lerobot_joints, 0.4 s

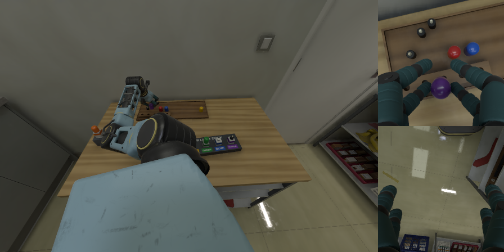R joints 128 50 -117 116 -67 83 149, 411 -181 274, 0 0 -100, 0 100 0, 112, tips 19 -66 131, 19 66 131, -19 66 131, -19 -66 131. L joints -48 31 88 80 54 -75 81, 20 791 112, 20 43 -88, 90 -44 -1, 22, tips 19 20 131, 19 -19 131, -19 -21 132, -19 20 132. Torso joints 718. Base. Head 74 47. Camera 73 78 618, 18 65 -73, 96 -27 0
{"right_j1.pos": 128.4, "right_j2.pos": 49.6, "right_j3.pos": -117.1, "right_j4.pos": 115.9, "right_j5.pos": -66.8, "right_j6.pos": 83.3, "right_j7.pos": 149.1, "right_grip.pos": 100, "right_thumb_x.pos": 18.6, "right_thumb_y.pos": -65.8, "right_thumb_z.pos": 131.2, "right_index_x.pos": 18.6, "right_index_y.pos": 65.7, "right_index_z.pos": 131.2, "right_middle_x.pos": -18.6, "right_middle_y.pos": 65.7, "right_middle_z.pos": 131.2, "right_ring_x.pos": -18.6, "right_ring_y.pos": -65.7, "right_ring_z.pos": 131.2, "left_j1.pos": -47.8, "left_j2.pos": 31.4, "left_j3.pos": 88.2, "left_j4.pos": 79.6, "left_j5.pos": 54.4, "left_j6.pos": -74.8, "left_j7.pos": 80.6, "left_grip.pos": 20, "left_thumb_x.pos": 18.6, "left_thumb_y.pos": 19.6, "left_thumb_z.pos": 130.6, "left_index_x.pos": 18.6, "left_index_y.pos": -19.1, "left_index_z.pos": 131.1, "left_middle_x.pos": -18.6, "left_middle_y.pos": -20.6, "left_middle_z.pos": 131.7, "left_ring_x.pos": -18.6, "left_ring_y.pos": 20.4, "left_ring_z.pos": 131.6, "t1.pos": 718.5, "forward.pos": 0.0, "left.pos": 0.0, "turn_left.pos": 0.0, "pan.pos": 74.2, "tilt.pos": 47.2}

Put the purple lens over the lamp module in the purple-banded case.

{"right_j1.pos": 128.4, "right_j2.pos": 49.6, "right_j3.pos": -117.1, "right_j4.pos": 115.9, "right_j5.pos": -66.8, "right_j6.pos": 83.3, "right_j7.pos": 149.1, "right_grip.pos": 100, "right_thumb_x.pos": 18.6, "right_thumb_y.pos": -65.8, "right_thumb_z.pos": 131.2, "right_index_x.pos": 18.6, "right_index_y.pos": 65.7, "right_index_z.pos": 131.2, "right_middle_x.pos": -18.6, "right_middle_y.pos": 65.7, "right_middle_z.pos": 131.2, "right_ring_x.pos": -18.6, "right_ring_y.pos": -65.7, "right_ring_z.pos": 131.2, "left_j1.pos": -45.7, "left_j2.pos": 24.6, "left_j3.pos": 82.5, "left_j4.pos": 104.2, "left_j5.pos": 51.4, "left_j6.pos": -82.4, "left_j7.pos": 92.8, "left_grip.pos": 21, "left_thumb_x.pos": 18.6, "left_thumb_y.pos": 19.8, "left_thumb_z.pos": 130.6, "left_index_x.pos": 18.6, "left_index_y.pos": -19.4, "left_index_z.pos": 131.2, "left_middle_x.pos": -18.6, "left_middle_y.pos": -15.6, "left_middle_z.pos": 129.6, "left_ring_x.pos": -18.6, "left_ring_y.pos": 16.4, "left_ring_z.pos": 129.6, "t1.pos": 718.5, "forward.pos": 0.0, "left.pos": 0.0, "turn_left.pos": 0.0, "pan.pos": 74.0, "tilt.pos": 47.2}
